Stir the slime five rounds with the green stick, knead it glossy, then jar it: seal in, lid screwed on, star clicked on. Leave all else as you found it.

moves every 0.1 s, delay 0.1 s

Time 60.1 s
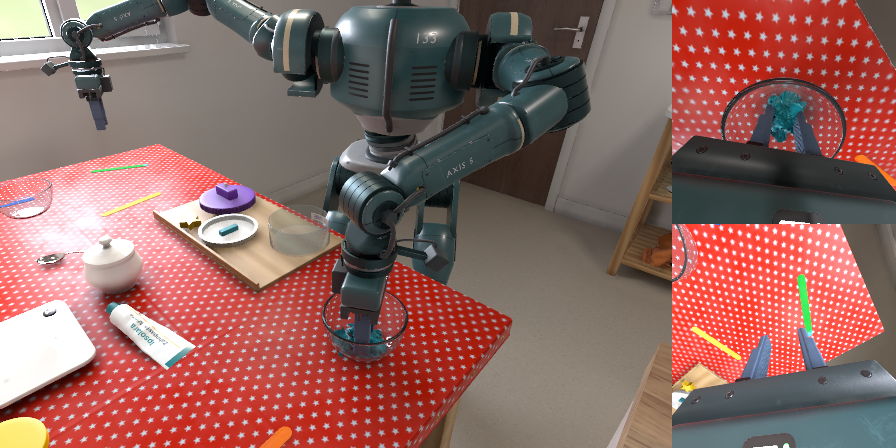C530 R350578511500600500463500593038e417503537 L509609358499600500475500403027e573532392

L500502500500500499490
L500503501500500500492
hold
L501502500500500500514
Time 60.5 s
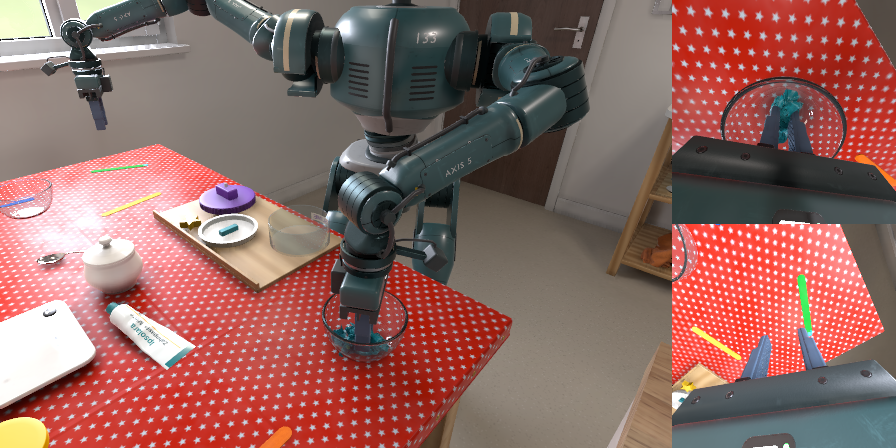C530 R350578511500600500463500593038e417503537 L509609358499600500475500403012e573532392

L500501500
L500498500500501500526
L500491500500509500500e501493500
L500485500500519500523e502489500
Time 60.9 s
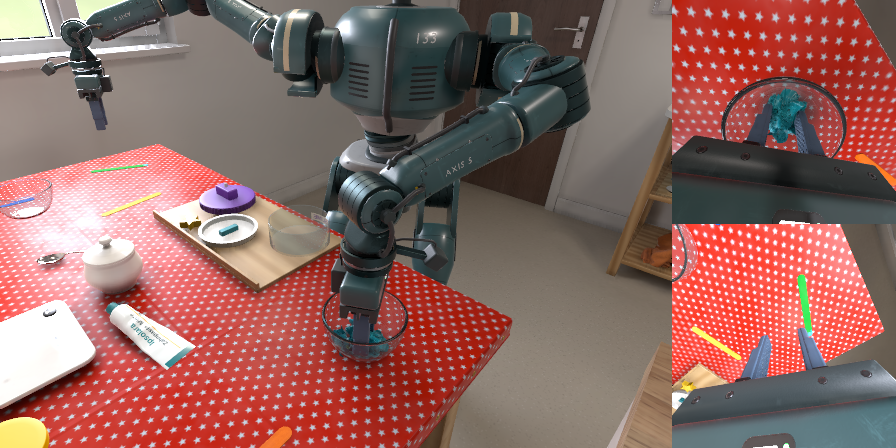C530 R350578511500600500463500593038e417503537 L509608358500600500470500405041e573531392

L500483500500536500500e501491499
L500486500501551499510e502497500
L500492500501559499500e501501500
L500498501501561500500e503503500
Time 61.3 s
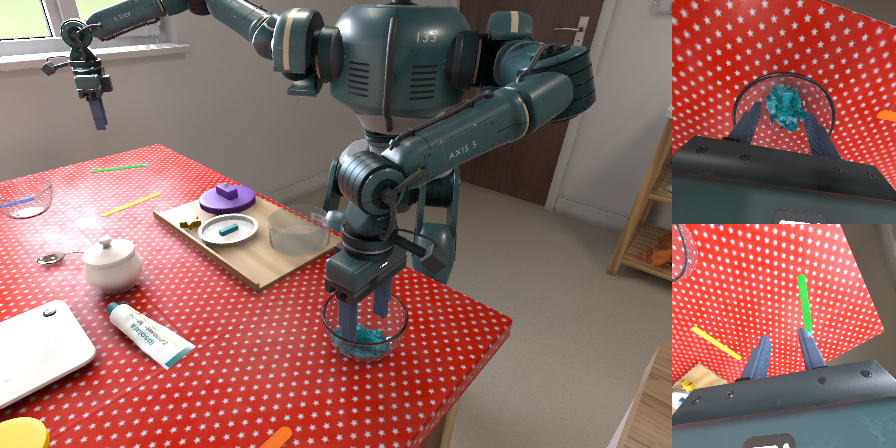C530 R350579511500600500463500593038e417503537 L509602358500600501418500443060e574529392

L500501500500561500500
L500503500500557500500
L500508500500541500500e499504500
L500512500500523500512e498505500
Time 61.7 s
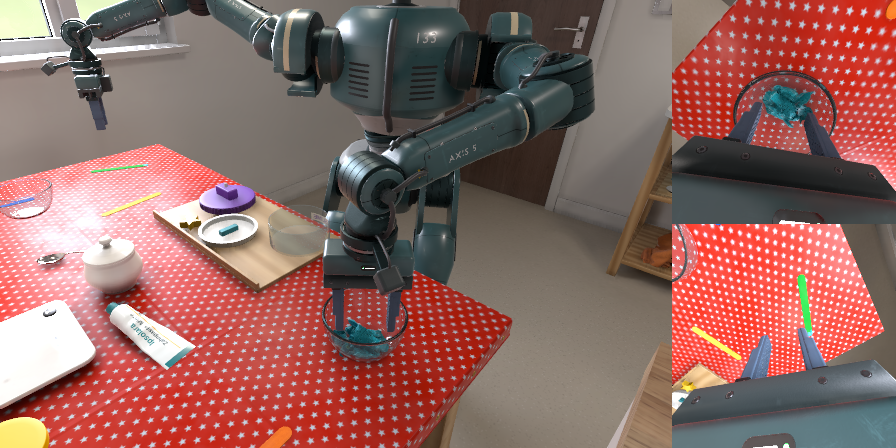C530 R350578511500600500463500593038e417502537 L510604358500600500401500517060e574531392

L500512500500510500500
L500511500
L500508500500500500490
L500510500500500500490
